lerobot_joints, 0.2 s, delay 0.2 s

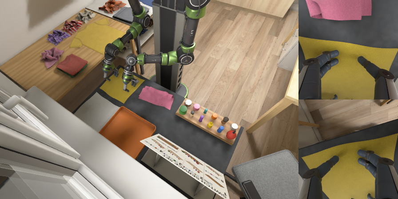R joints 1 -27 118 -8 -52 -167, 360 -241 22, 1 0 -100, -98 20 -1, 46, tips 0 -32 146, 12 31 146, -12 31 147. L joints -53 -5 101 -33 -72 -124, 364 -56 22, 0 0 -100, 100 0 0, 46, tips 0 32 145, 12 -31 147, -12 -31 146. Torso joints 623. Base. Camera 831 509 1000, -40 -34 -85, -56 83 -7
{"right_j1.pos": 1.4, "right_j2.pos": -26.7, "right_j3.pos": 118.4, "right_j4.pos": -8.2, "right_j5.pos": -51.9, "right_j6.pos": -167.4, "right_grip.pos": 36, "right_thumb_x.pos": 0.0, "right_thumb_y.pos": -31.8, "right_thumb_z.pos": 145.7, "right_index_x.pos": 11.5, "right_index_y.pos": 30.7, "right_index_z.pos": 146.4, "right_middle_x.pos": -11.5, "right_middle_y.pos": 30.9, "right_middle_z.pos": 146.7, "left_j1.pos": -52.5, "left_j2.pos": -5.3, "left_j3.pos": 101.1, "left_j4.pos": -32.5, "left_j5.pos": -71.6, "left_j6.pos": -123.8, "left_grip.pos": 36, "left_thumb_x.pos": 0.0, "left_thumb_y.pos": 32.0, "left_thumb_z.pos": 145.4, "left_index_x.pos": 11.5, "left_index_y.pos": -30.6, "left_index_z.pos": 146.6, "left_middle_x.pos": -11.5, "left_middle_y.pos": -31.2, "left_middle_z.pos": 146.4, "t1.pos": 622.9, "forward.pos": 0.0, "left.pos": 0.0, "turn_left.pos": 0.0}

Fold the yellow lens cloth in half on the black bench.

{"right_j1.pos": 1.4, "right_j2.pos": -26.6, "right_j3.pos": 117.3, "right_j4.pos": -8.3, "right_j5.pos": -51.0, "right_j6.pos": -167.3, "right_grip.pos": 36, "right_thumb_x.pos": 0.0, "right_thumb_y.pos": -31.9, "right_thumb_z.pos": 145.6, "right_index_x.pos": 11.5, "right_index_y.pos": 30.8, "right_index_z.pos": 146.3, "right_middle_x.pos": -11.5, "right_middle_y.pos": 31.0, "right_middle_z.pos": 146.6, "left_j1.pos": -52.6, "left_j2.pos": -5.3, "left_j3.pos": 100.7, "left_j4.pos": -32.6, "left_j5.pos": -71.3, "left_j6.pos": -123.6, "left_grip.pos": 36, "left_thumb_x.pos": 0.0, "left_thumb_y.pos": 32.1, "left_thumb_z.pos": 145.3, "left_index_x.pos": 11.5, "left_index_y.pos": -30.8, "left_index_z.pos": 146.5, "left_middle_x.pos": -11.5, "left_middle_y.pos": -31.3, "left_middle_z.pos": 146.3, "t1.pos": 622.9, "forward.pos": 0.0, "left.pos": 0.0, "turn_left.pos": 0.0}
